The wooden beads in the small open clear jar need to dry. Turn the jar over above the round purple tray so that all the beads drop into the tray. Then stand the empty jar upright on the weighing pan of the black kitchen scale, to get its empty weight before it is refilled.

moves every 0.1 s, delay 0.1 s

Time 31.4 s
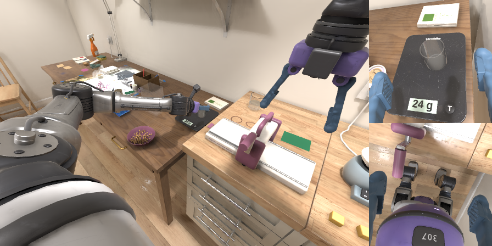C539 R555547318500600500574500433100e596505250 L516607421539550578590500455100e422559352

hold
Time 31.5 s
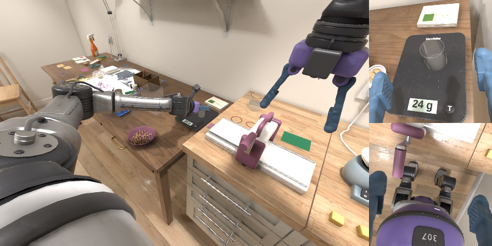C539 R555547318500600500574500433100e596505250 L516607421539550578590500455100e422559352

done
